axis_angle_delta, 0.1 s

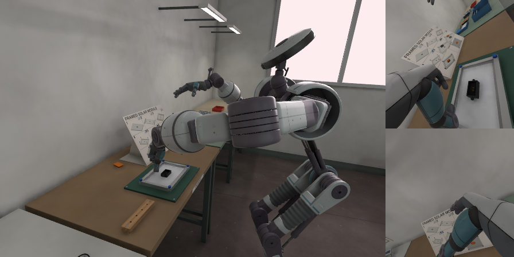R 609 -339 1165, 49 76 -43, 82 -57 -9, 119, tips 21 -14 152, 30 130 154, 6 130 155. L 730 116 880, 23 -4 -97, -31 94 -11, 28, tips 24 -24 133, 25 -92 135, 9 -55 93. Camera 549 1076 1385, 0 -95 -30, -100 -1 4

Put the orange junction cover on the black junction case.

right position: 0.0 0.1 0.0
left position: 1.3 0.2 -0.1; rotation: 0.27 -0.04 -0.96 8.5; gripper: 2.9; thumb: 0.0 0.0 0.0; index: 0.0 0.0 0.0; middle: 0.0 0.0 0.0
